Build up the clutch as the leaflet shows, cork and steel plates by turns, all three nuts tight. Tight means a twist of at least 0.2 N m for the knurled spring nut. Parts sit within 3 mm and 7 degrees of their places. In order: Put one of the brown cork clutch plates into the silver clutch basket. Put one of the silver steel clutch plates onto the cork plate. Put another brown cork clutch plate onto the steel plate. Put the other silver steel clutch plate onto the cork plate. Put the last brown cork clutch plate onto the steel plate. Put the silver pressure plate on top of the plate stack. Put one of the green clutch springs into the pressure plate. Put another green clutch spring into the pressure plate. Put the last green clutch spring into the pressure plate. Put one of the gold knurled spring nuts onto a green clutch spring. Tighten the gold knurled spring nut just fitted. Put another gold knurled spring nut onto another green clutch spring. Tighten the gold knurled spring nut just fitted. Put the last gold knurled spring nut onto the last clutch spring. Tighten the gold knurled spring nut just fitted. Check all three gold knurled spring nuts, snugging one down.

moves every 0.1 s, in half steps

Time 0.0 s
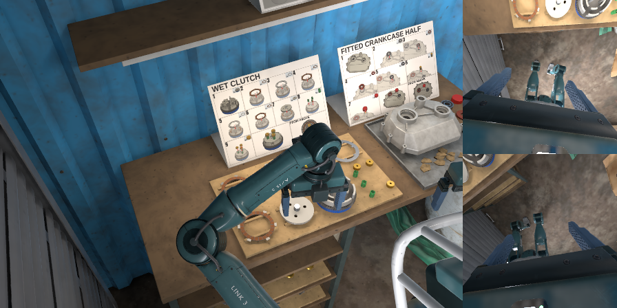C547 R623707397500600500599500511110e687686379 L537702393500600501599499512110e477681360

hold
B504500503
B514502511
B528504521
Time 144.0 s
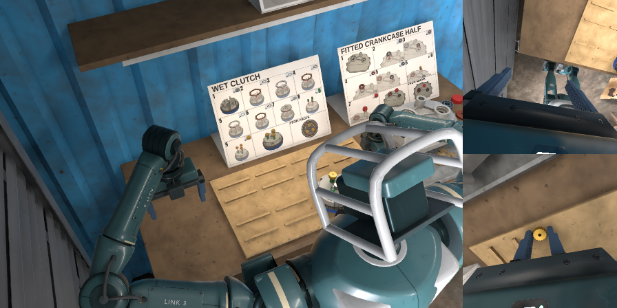C547 R605780495500600500523500403025e660710447 L459702397500600502592499540110e434682334

hold
R500500500500500500491
hold
hold
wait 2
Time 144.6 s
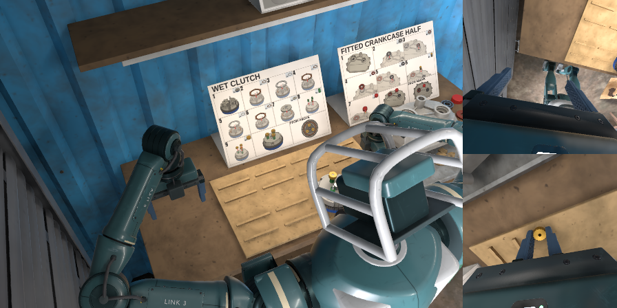C547 R605780495500600500523500403024e660710447 L459702397500600502592499540110e434682334

R496488495500480500500
R489476488500456500500
R476464475500436500500
R464456462500422500500
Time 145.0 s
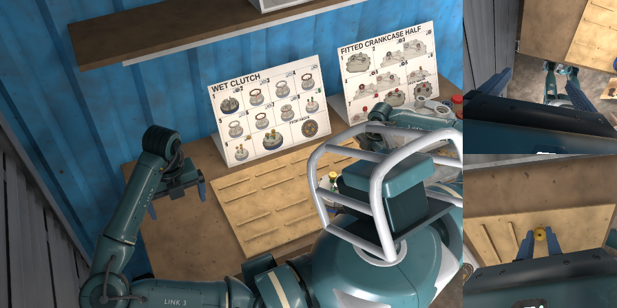C547 R602774491500600500556500417024e660709447 L459702397500600502592499540110e434682334

R455450454500412500500e498478504
R449448449500408500500
R446450445500408500500
R445454444497408500500
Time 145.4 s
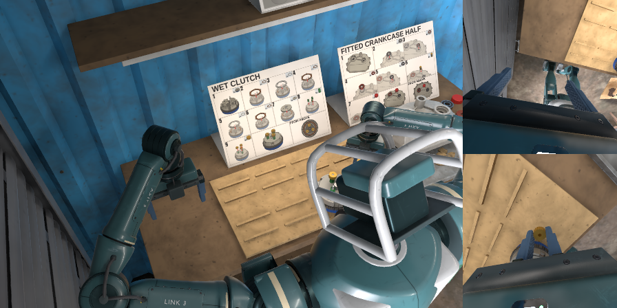C547 R592765482500600501593501463024e659705448 L459702397500600502592499540110e434682334

R443456441497408500500
R443458441500408500500
R444462442500408500500e467482520
R444466442499406498500e460480523
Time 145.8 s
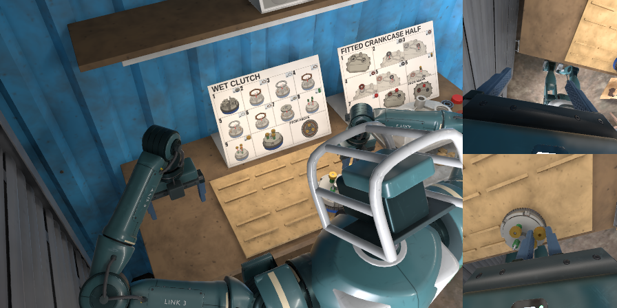C547 R578755467500600500592500540024e653702452 L459702397500600502592499540110e434682334

R445474444500408500500e457488523
R447484447500410500500e459492521
R456498455500414500500e463496518
R464508462500418500500e464504515
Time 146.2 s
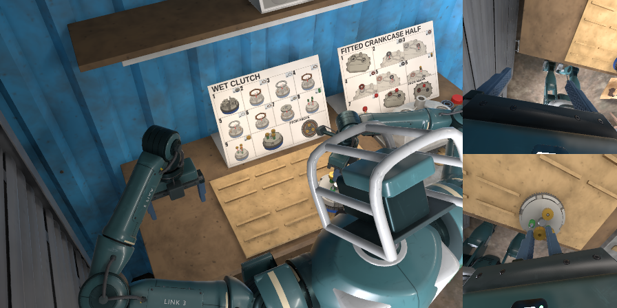C547 R568752457500600501547500588024e644700456 L459702397500600502592499540110e434682334

R475518474500436500500e473508511
R488524487500456500500
R495518496498476501500
R499508498
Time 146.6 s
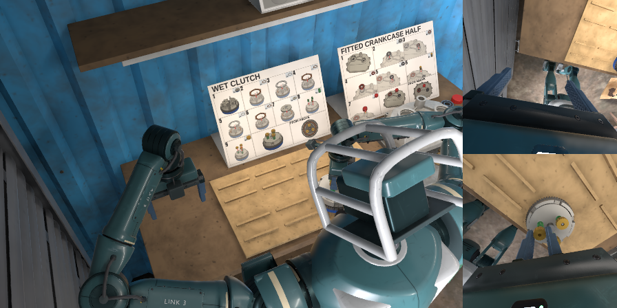C547 R565756454500600500520500598024e640702458 L459702397500600502592499540110e434682334

R500502500
hold
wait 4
R501500502500498497500
R501504502
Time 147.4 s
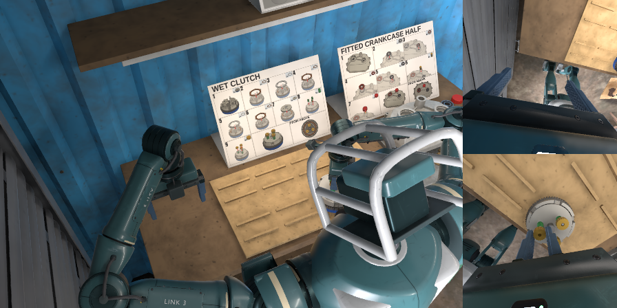C547 R565756454500600500520500598024e640702458 L459702397500600502592499540110e434682334

R500508500
R500510500
R500508500
R500508500
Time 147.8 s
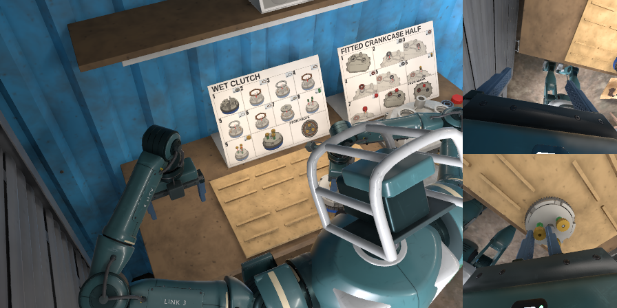C547 R565758454501600500519500598024e640703458 L459702397500600502592499540110e434682334

R500510500
R502510499
R500510500
R500508500
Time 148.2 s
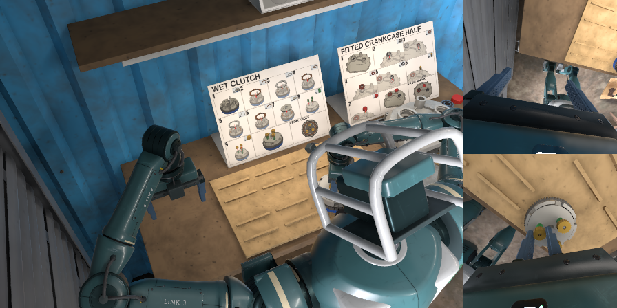C547 R565760454500600500519500598024e640703458 L459702397500600502592499540110e434682334

R500500500
hold
hold
hold
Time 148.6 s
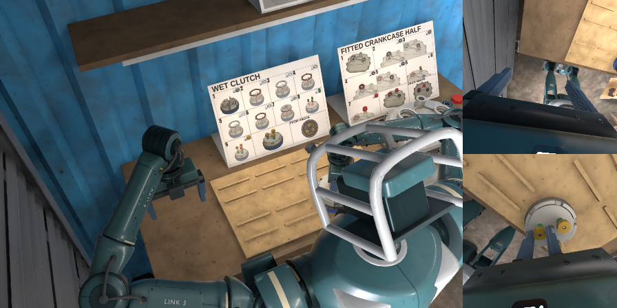C547 R565760454500600500519500598024e640703458 L459702397500600502592499540110e434682334

hold
hold
R500500500500546500500
R500500500500592500500
R500500500500608500500
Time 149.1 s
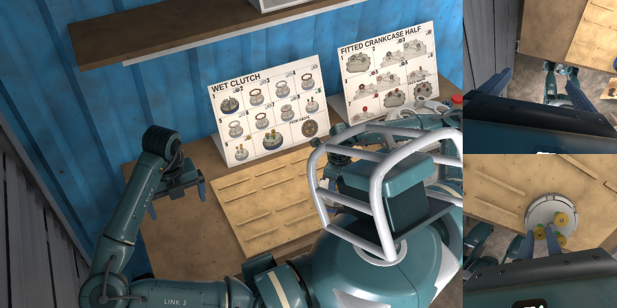C547 R565760454501600500550500587024e640704458 L459702397500600502592499540110e434682334

R500500500502610499500
R500500500502610499500e503494500
R500500500503612500500
R500500500503610500500
